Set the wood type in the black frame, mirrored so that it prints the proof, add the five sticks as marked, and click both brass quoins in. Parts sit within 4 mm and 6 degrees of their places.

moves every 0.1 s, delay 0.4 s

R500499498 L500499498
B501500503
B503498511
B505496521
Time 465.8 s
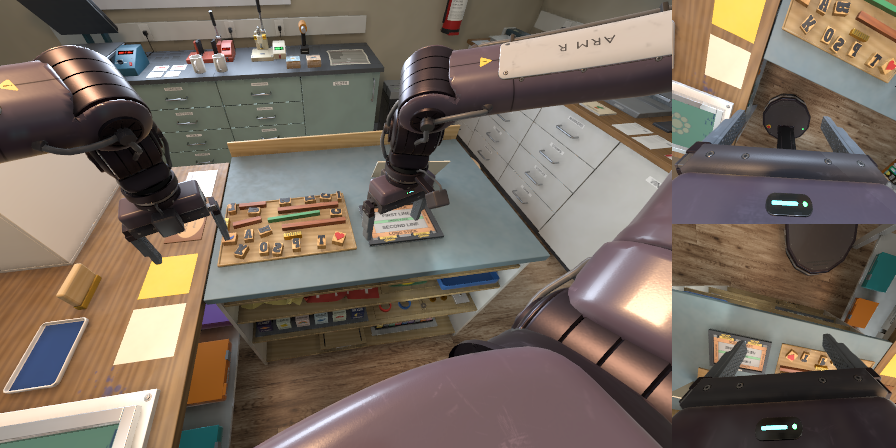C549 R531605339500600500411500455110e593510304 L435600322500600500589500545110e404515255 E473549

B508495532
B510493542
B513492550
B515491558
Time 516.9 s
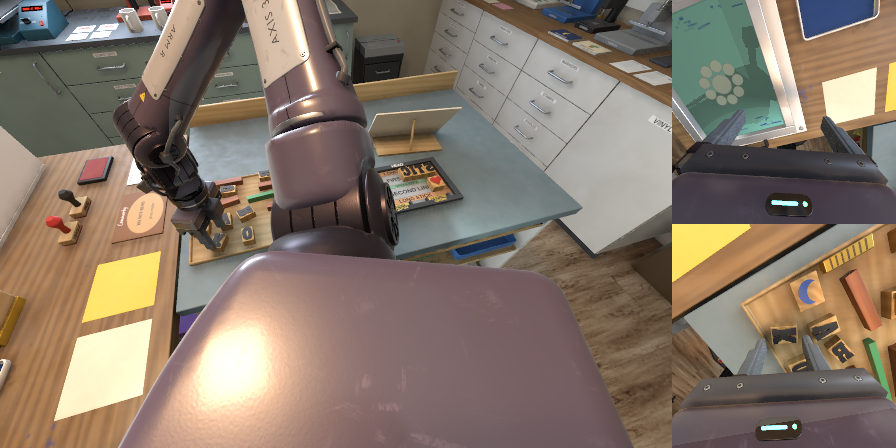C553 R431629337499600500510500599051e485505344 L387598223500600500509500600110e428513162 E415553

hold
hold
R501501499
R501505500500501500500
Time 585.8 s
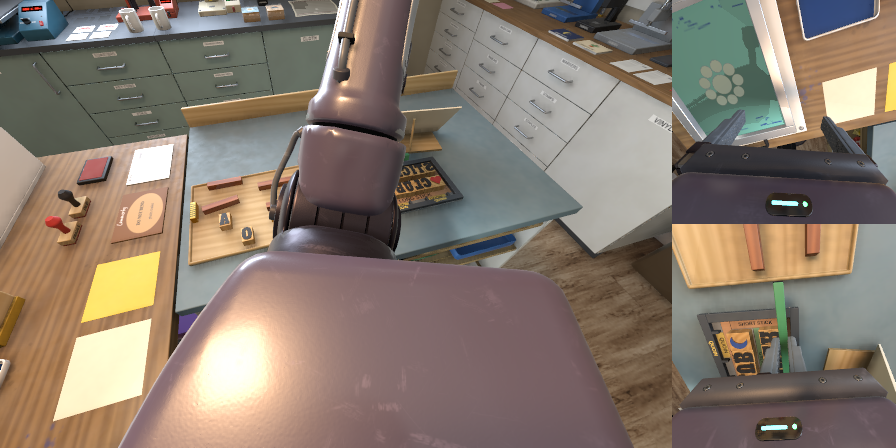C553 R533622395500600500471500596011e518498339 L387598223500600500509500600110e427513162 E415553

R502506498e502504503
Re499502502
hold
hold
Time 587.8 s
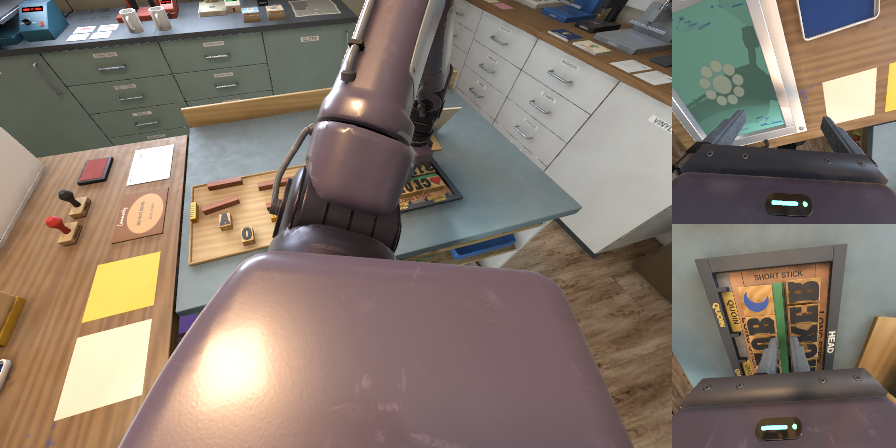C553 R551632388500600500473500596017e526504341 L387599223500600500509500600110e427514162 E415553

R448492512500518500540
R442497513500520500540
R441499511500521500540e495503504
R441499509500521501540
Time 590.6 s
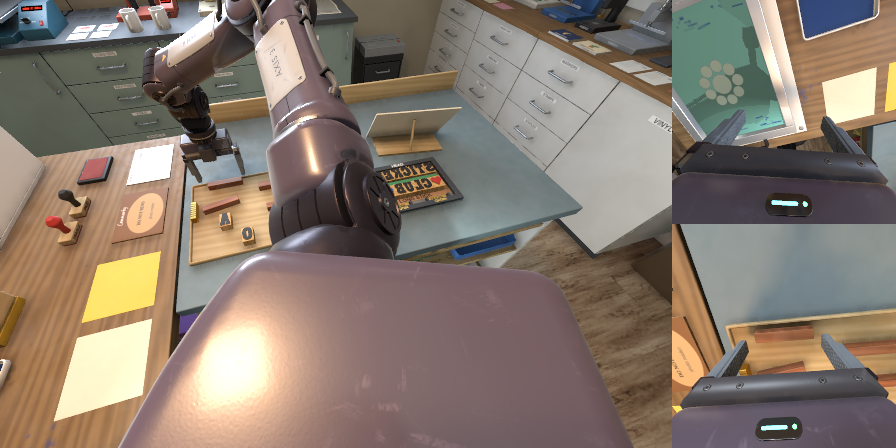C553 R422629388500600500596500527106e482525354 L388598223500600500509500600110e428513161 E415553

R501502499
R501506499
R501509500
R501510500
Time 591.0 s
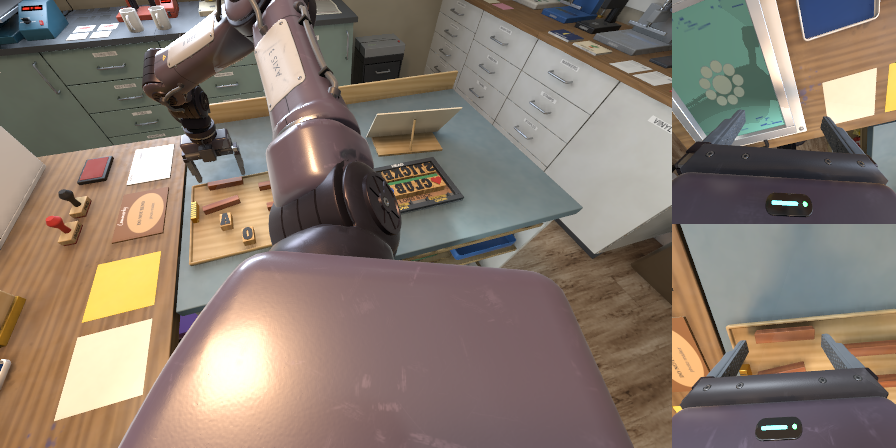C553 R422629388500600500596500527106e483525354 L387598223500600500509500600110e428513161 E415553

R501509499500500500480
R502506499
R501501499
hold
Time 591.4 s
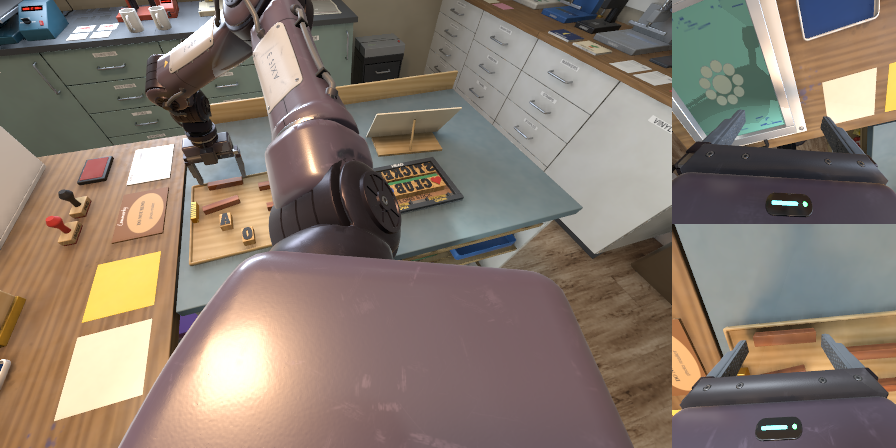C553 R421632388500600500596500527106e481526355 L387598223500600500509500600110e428513161 E415553

hold
hold
hold
R501495499
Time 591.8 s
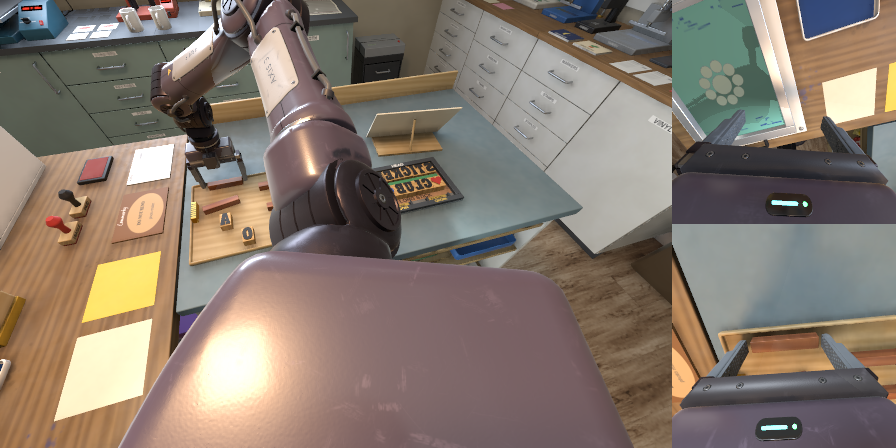C553 R421635388500600500596500527106e480528355 L387598223500600500509500600110e428513161 E415553

R502489499
R503479498
R505470498500501500500
R515472500500504500500
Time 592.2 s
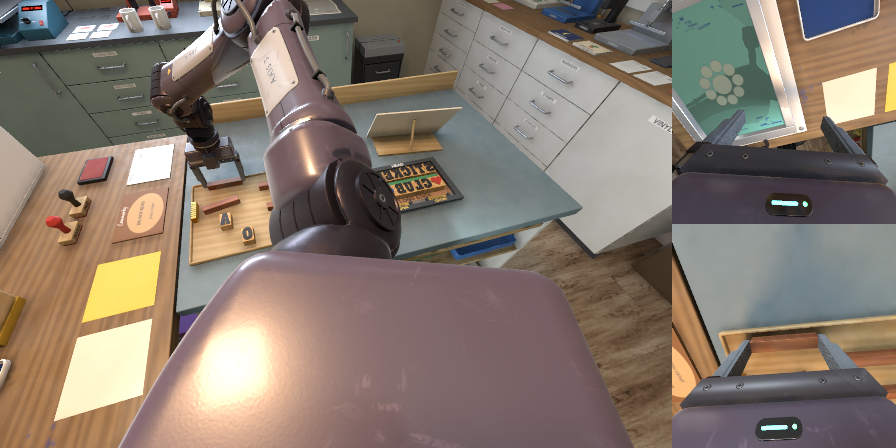C553 R421635388500600500596500527095e480528355 L387598223500600500509500600110e428513161 E415553

R531483501500508500500
R540492502500511500500
R542497501500511500500e534500504
R542498501500511500500e527488497
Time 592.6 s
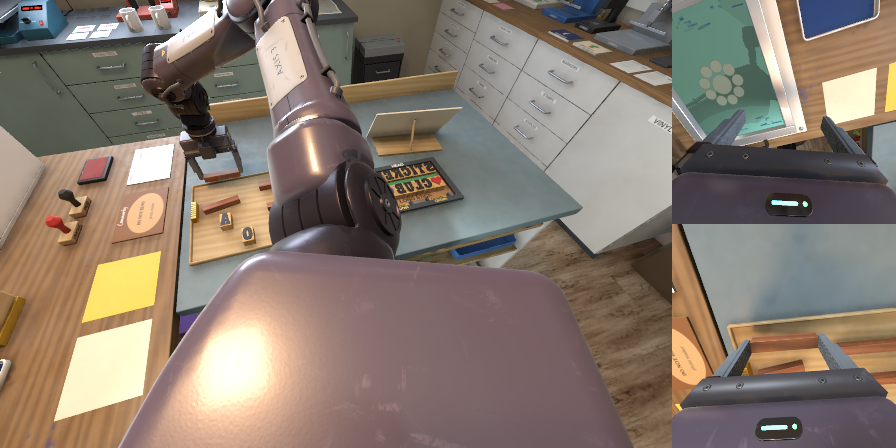C553 R423625388500600500597500526095e483524354 L388598223500600500509500600110e428513161 E415553

R543497501500512499500e524481493
R550498501500514499500e528481491
R558499501500516500500e533482488
R563500502500517500500
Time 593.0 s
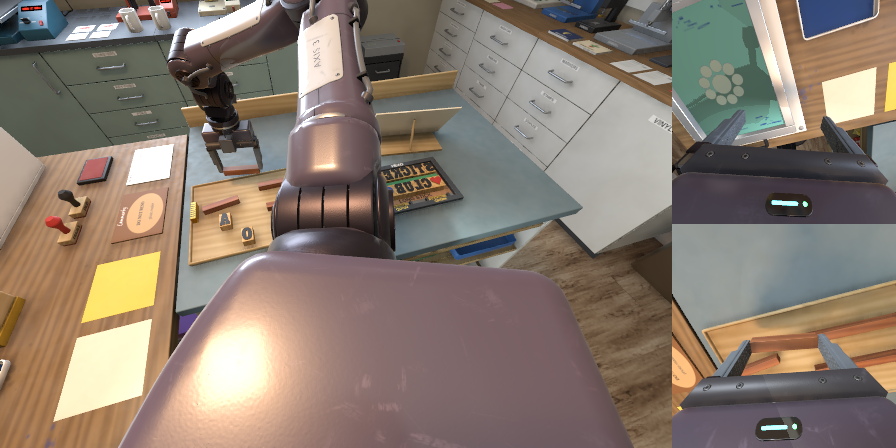C553 R439623389499600500599501511095e499524357 L387598223500600500509500600110e427513161 E415553

R564500503500517499500
R563500503500517499500
R562499502500518500500
R561499502500517500500
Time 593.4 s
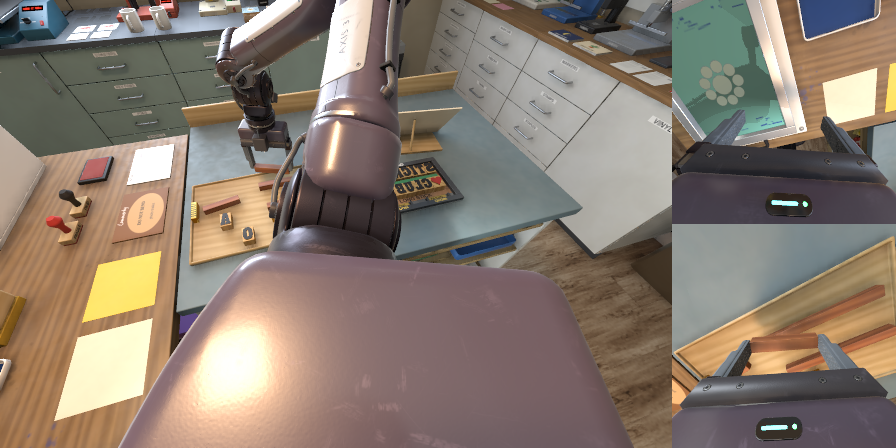C553 R461623390499600500599501488095e514515352 L387599223500600500509500600110e428513161 E415553

R561499502500517499500
R562499502500517499500
R562499503500517500500
R561499503500517500500
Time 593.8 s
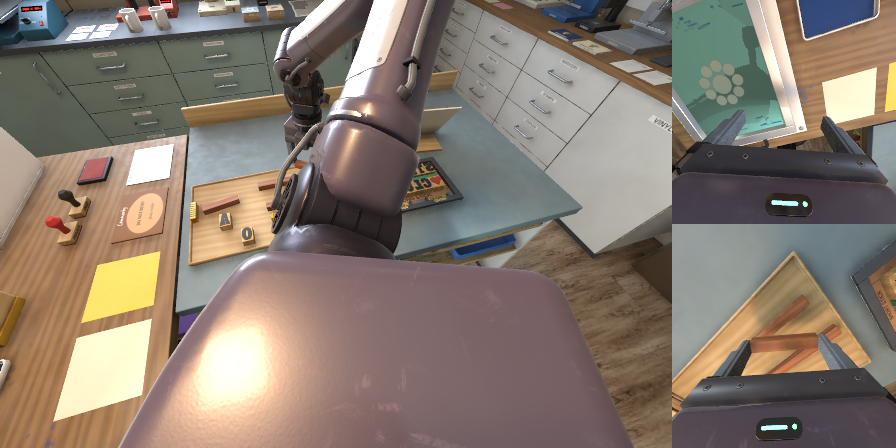C553 R488623392499600500593501462095e527508344 L387598223500600500509500600110e427514162 E415553

R561499503500517500500
R561499502500517500500
R561499502500517499500
R562499503501517499500
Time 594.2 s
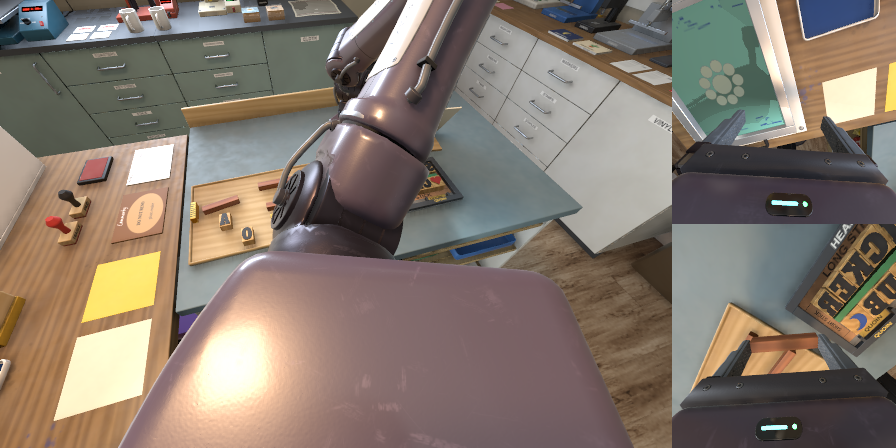C553 R515623393500600500579500439095e537505337 L387598223500600500509500600110e427514162 E415553

R561499503501517500500
R561499502500517500500
R561499502500517500500
R557502502500516499500
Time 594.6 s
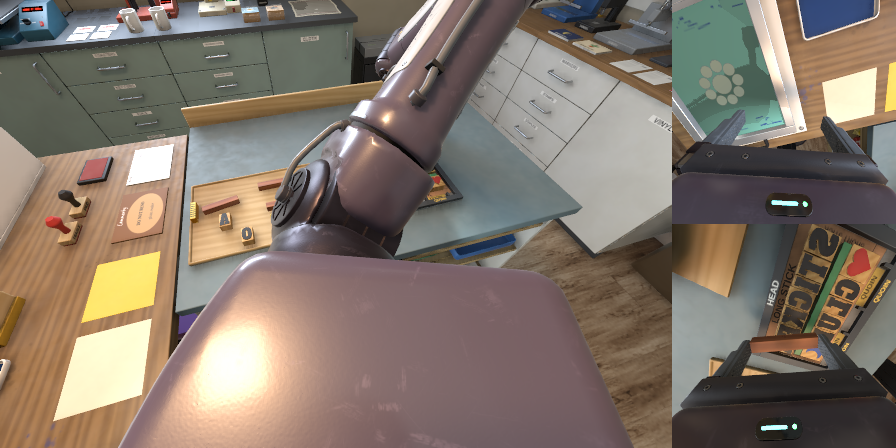C553 R542623395500600500561500421095e543506332 L387598223500600500509500600110e427514162 E415553

R552506502500514499500
R534509501500509500500
R514510500500504500500
R502507499
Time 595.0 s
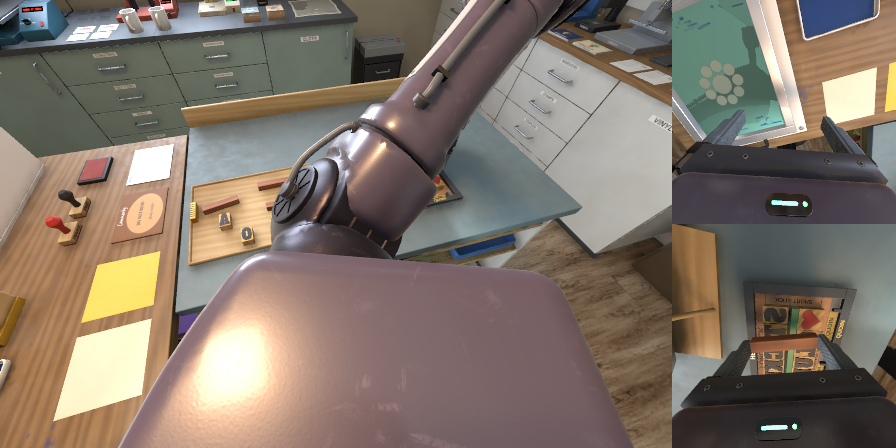C553 R569623396499600500538500408095e549511331 L387598223500600500509500600110e427514162 E415553

hold
hold
R501499499
hold
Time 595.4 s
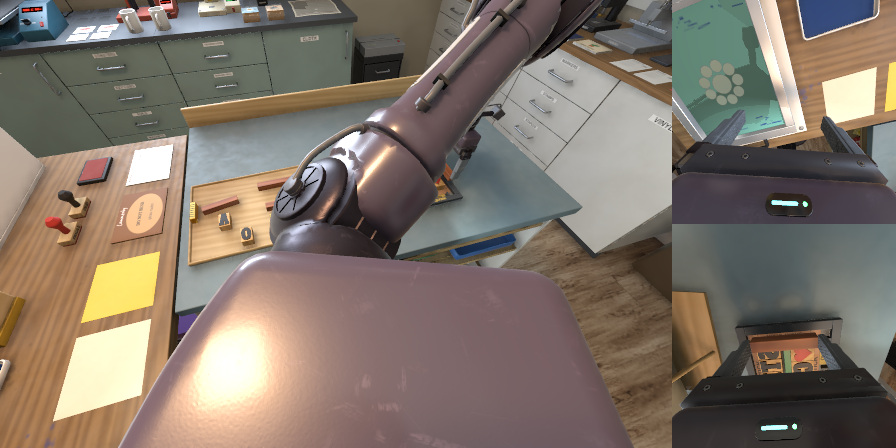C553 R580627397500600500527500404095e552518333 L386598223500600500509500600110e426514162 E415553

R501502499
R500504499
R500507499501500500500
R500509498
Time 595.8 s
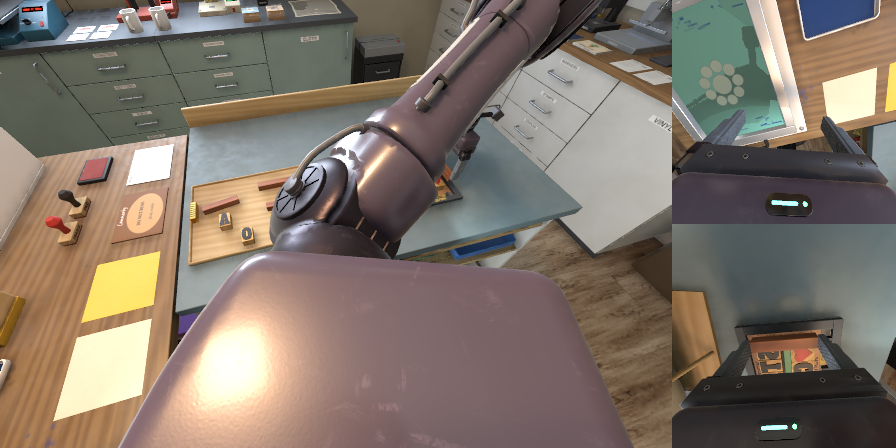C553 R580627397500600500527500404095e552519333 L387598223500600500509500600110e427514162 E415553

R499507498
R497502498
R496500498
R497499498
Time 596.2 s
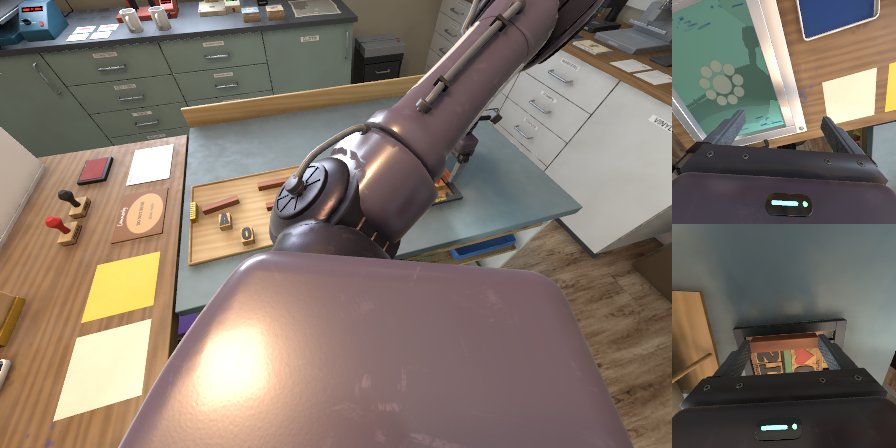C553 R580630396500600500527500404095e553520333 L387598223500600500509500600110e427514162 E415553

R499500498
R500501499
R501504499
R501506499
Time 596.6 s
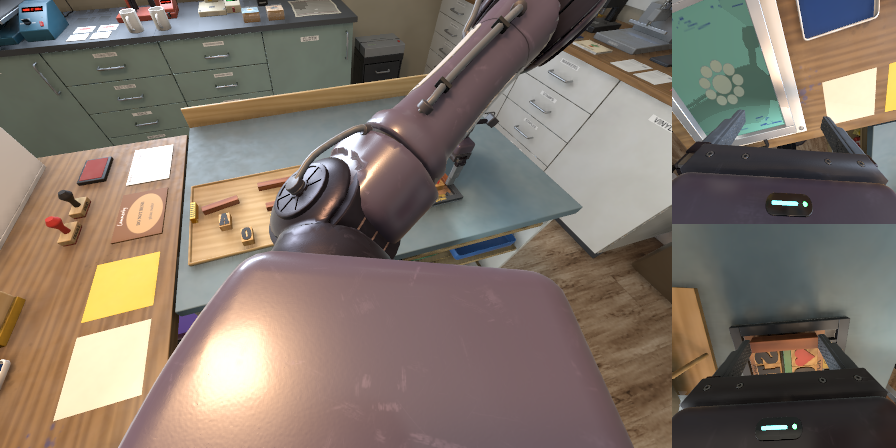C553 R578632396500600500527500404095e553520333 L387598223500600500509500600110e427514162 E415553

R501505499
R501503499500500500510
R501501499500500500506
R501500499
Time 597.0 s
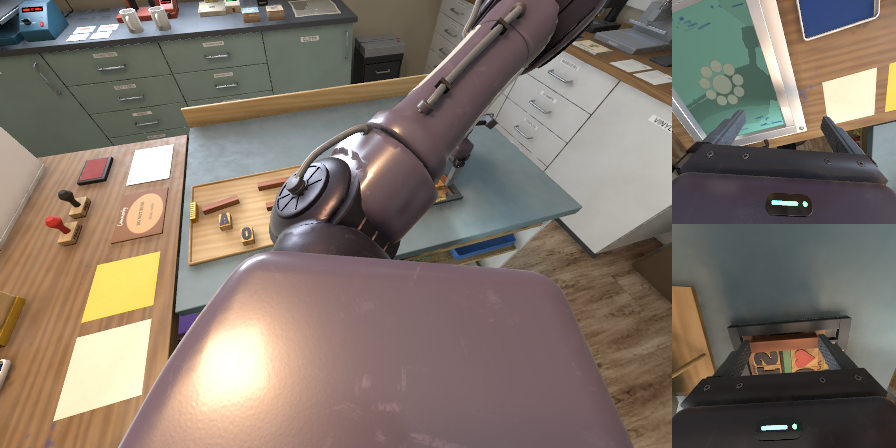C553 R578633396500600500527500404095e553521333 L387598223500600500509500600110e427514162 E415553

hold
hold
hold
R501499499
